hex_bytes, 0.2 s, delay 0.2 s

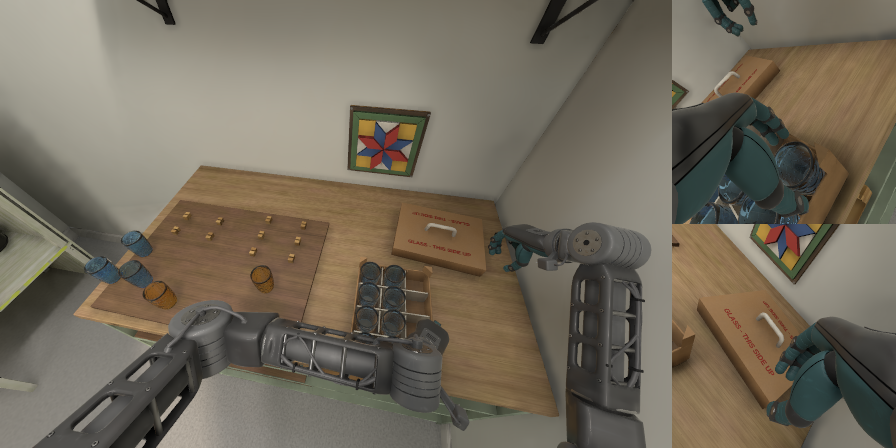R 413 538 340, 0 100 0, -17 0 99, 34, tips 15 22 124, 23 71 125, 6 71 125, -10 41 67. L 194 618 143, 0 100 1, -64 1 -77, 71, tips 15 -4 125, 24 -90 125, 7 -90 125, -10 -41 61. Base. Camera 1573, 0 76 64, 100 0 0

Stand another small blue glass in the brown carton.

800800800800800800A528008008008008008008008008008008008005E590179280680782042B800800800800800800800800800800800800800800800
